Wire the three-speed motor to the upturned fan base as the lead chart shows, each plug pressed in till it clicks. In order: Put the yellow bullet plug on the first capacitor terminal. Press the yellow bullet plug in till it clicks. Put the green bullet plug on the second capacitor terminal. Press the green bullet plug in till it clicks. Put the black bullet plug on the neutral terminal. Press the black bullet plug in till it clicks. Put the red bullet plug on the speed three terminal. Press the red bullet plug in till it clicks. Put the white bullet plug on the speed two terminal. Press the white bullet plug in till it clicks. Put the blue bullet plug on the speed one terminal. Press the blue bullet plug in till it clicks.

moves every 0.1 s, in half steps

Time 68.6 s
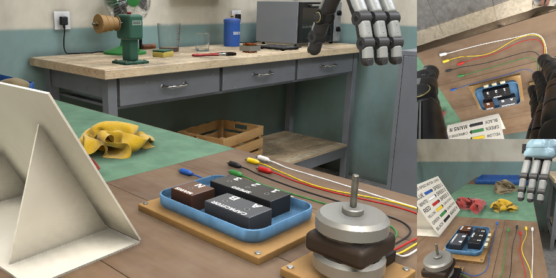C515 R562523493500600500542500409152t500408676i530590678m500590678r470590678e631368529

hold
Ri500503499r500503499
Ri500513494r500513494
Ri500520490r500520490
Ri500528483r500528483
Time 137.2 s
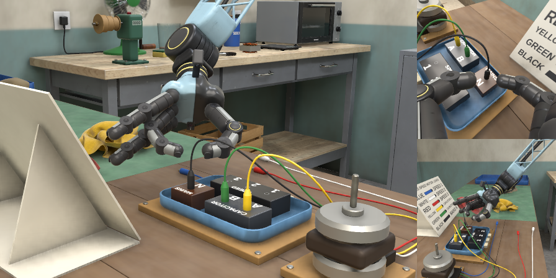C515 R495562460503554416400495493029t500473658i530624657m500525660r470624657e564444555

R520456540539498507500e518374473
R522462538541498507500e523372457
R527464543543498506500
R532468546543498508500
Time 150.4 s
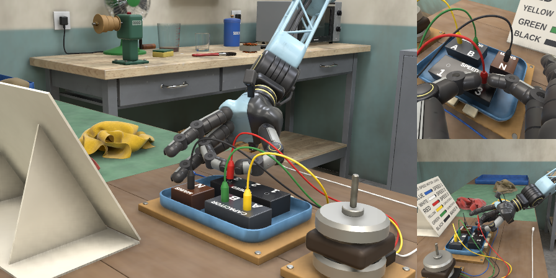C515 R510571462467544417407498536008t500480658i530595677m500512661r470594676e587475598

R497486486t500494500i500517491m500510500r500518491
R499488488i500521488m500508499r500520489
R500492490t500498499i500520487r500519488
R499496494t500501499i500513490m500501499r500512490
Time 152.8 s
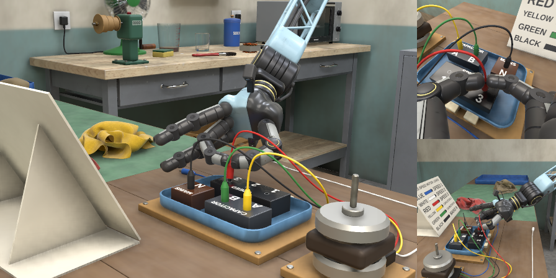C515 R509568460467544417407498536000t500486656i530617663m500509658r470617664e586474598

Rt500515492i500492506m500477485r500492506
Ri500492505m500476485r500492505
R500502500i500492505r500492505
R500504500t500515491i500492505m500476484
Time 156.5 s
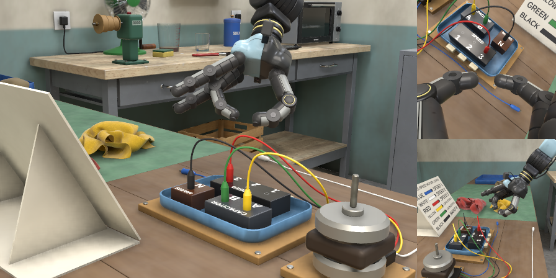C515 R517554483476576439403482516023t500476658i530625657m500522660r470625657e584411577

R517486552539488501500
R517486553540486503500
R517492553540486503500
R516498556540488503500
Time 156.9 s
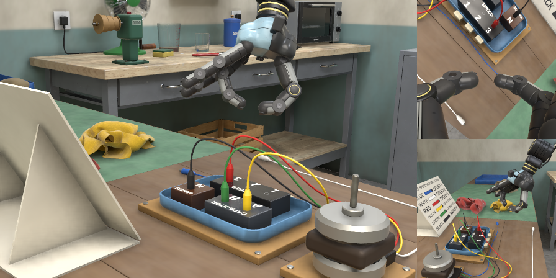C515 R521552495478589460403477502023t500476658i530625657m500522660r470625657e585390554

R515502552540488503500
R516506548538488503500
R515510546535488502500
R515514546535488502500
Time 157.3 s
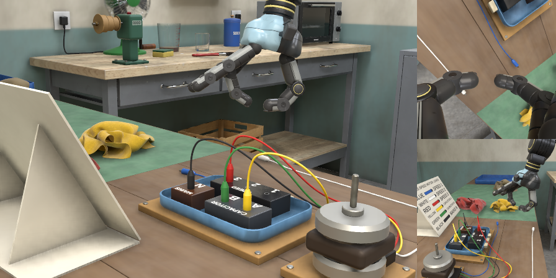C515 R524553506479596481404476487023t500476658i530625657m500522660r470625657e586382532

R513518544535490502500
R514522542536490504500
R514526540534490504500
R513528536533490502500
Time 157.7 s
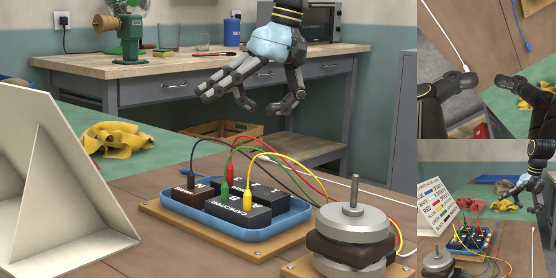C515 R527557516477597502406478474023t500476658i530625657m500522660r470625657e586382510

R510532535533490502500
R510536531534488504500
R511540530536488504500
R511548528538490503500e495582351
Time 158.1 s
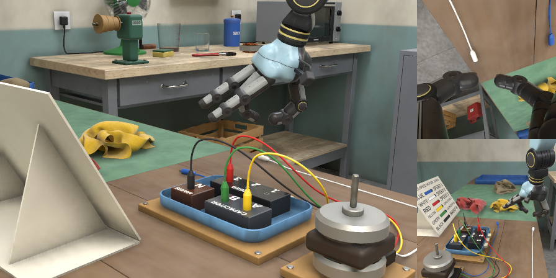C515 R529565524474594522409484462023t500476658i530625657m500522660r470625657e583392486

R510552524536490504500e497594361
R508546523528492504500e497584394
R503530512515494503500e498554441
R501512506506498501500e500524473
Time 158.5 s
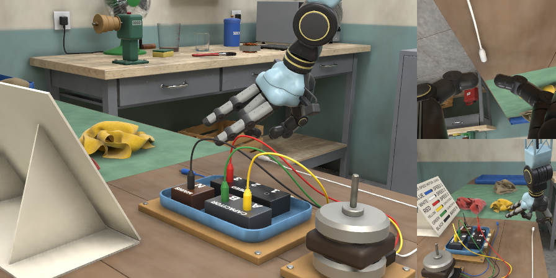C515 R531573528471588536411489455023t500476658i530625657m500522660r470625657e582406468

Re500512490
R500502500
hold
R500504500
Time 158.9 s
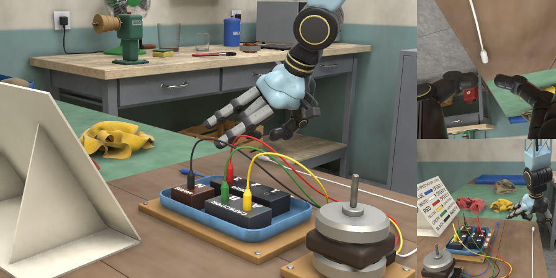C515 R531574529471588537411490455023t500476658i530625657m500522660r470625657e582407467

R500522498
R500542498
R500544498
R502534500
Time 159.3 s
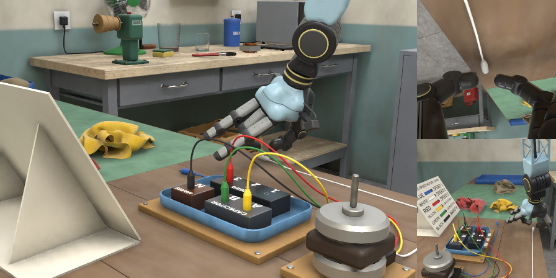C515 R531581528471588538411490455023t500476658i530625657m500522660r470625657e579413466

R502524500
R500520500
R500516500
R500512500
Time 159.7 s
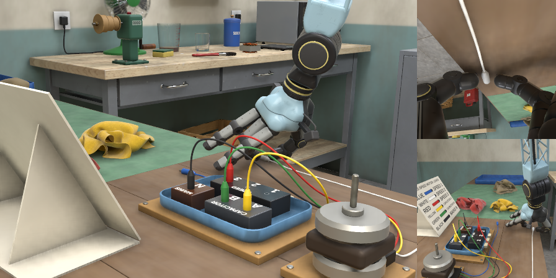C515 R531585528471588538411490455022t500476657i530625657m500522660r470625657e577417467

hold
Rt500502501m500496500
Rt500503502m500495500
Rm500495500
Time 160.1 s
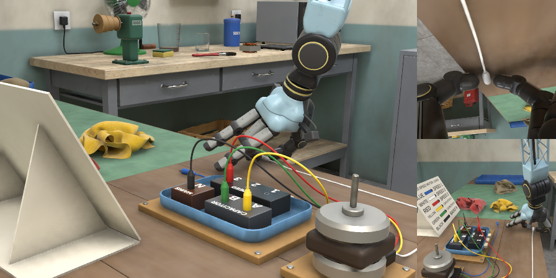C515 R531585529471588538411490455018t500478656i530625657m500519660r470625657e577417467

Rm500495500
Rt500502502m500495500
Rt500502501m500495500
Rt500503501m500495500
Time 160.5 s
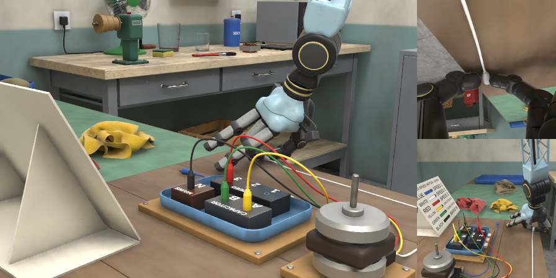C515 R531585528471588538411490455010t500480657i530625657m500514660r470625657e577417467

Rt500503501m500495500
Rt500503502m500499500
Rt500499501m500497498
Rt500501500i500497503m500494496r500497503
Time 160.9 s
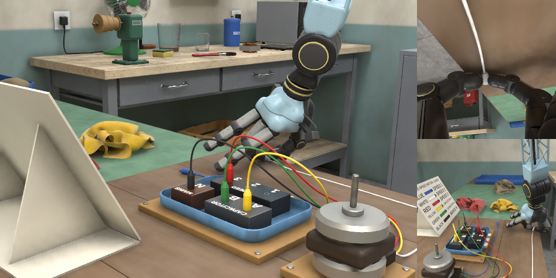C515 R531585528471588537411490455006t500483657i530625657m500512661r470625657e577417467

Rt500501499i500493506m500493495r500493506
R500506498i500491507r500491508
Rt500503499i500492506m500492496r500492506
Rt500504499i500492506r500493505
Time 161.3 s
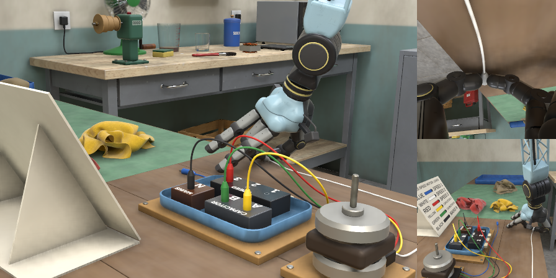C515 R531585528471588537411490455005t500482656i530619662m500510659r470616664e577417467

Rt500505499i500492506m500491496r500494504
Rr500498501
R500500500t500506498i500492506m500490495r500503498
R500492500t500507497m500489494r500507495
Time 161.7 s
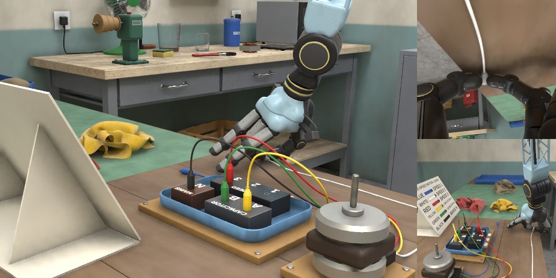C515 R531585528470588537412489455005t500482657i530616664m500510660r470605672e577416468

R502480501t500508497m500488494r500509494
R502470501t500509496i500496502m500487493r500508494
R500468500i500498501m500486492r500506496
R498468499i500496503m500487493r500501499
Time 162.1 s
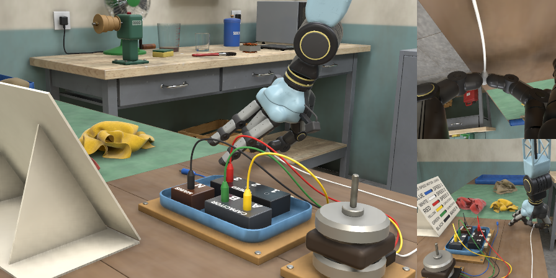C515 R531579528471588537411489455004t500482657i530610668m500510661r470612668e579412467

R500470500i500492505r500499501
R500474500r500497502
R500482500i500496502r500495503
Ri500496502
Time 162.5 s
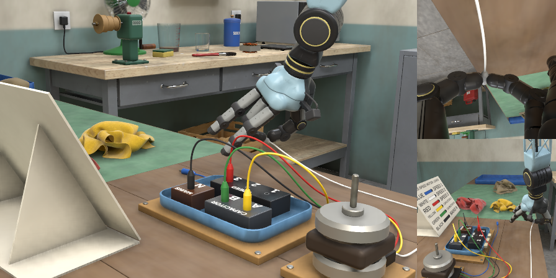C515 R531574528471588537411490455004t500482658i530602673m500510661r470609669e582408466

Ri500496502r500496502
Ri500496502r500495503
Ri500497501r500494503
R500492498499504504500i500497501
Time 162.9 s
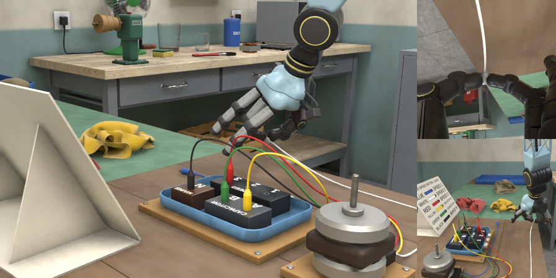C515 R531574528471588537411490455004t500482658i530598675m500510661r470603673e582408466

R498478492496512509500
R498464482492522516500i500497501r500496502
R495454472488532526500t500509495m500485491r500496502
R495452464485538530500t500511494m500483490e526452506
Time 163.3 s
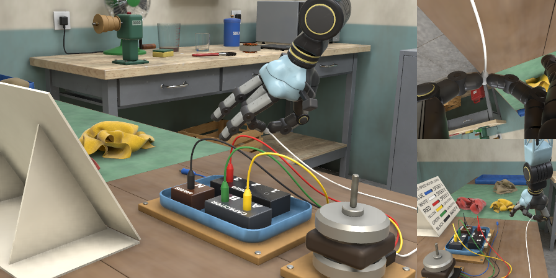C515 R530567524466586537408476470004t500482658i530595676m500510661r470598675e586401466

R492454459482540529500t500513493m500480488r500497501
R493460456481540525500t500514491m500478485
R492464450481540525500t500516490m500476483
R491468447479540524500t500517489m500474481
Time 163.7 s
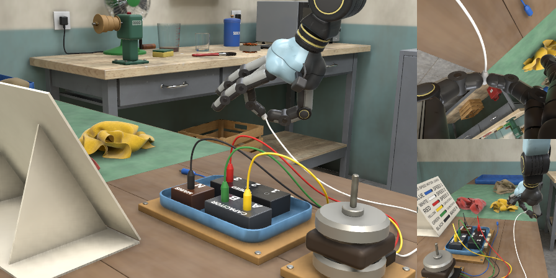C515 R528558515459584537411455503004t500483658i530594676m500510661r470595676e593393464

R491472447477540522500t500518488m500472480
R491476445474538521500
R491480445472538521500
R491482445468536522500
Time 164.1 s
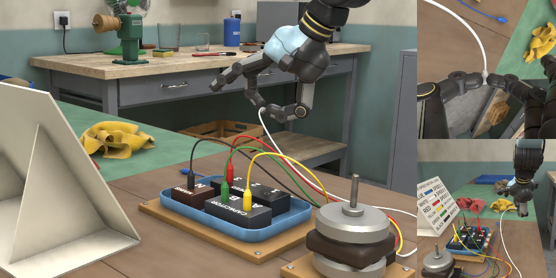C515 R526552503456583533425445538004t500483658i530594676m500510662r470595676e597387465

R491486445467534525500
R489488445467532525500
R490492443465528525500
R490494443465526525500
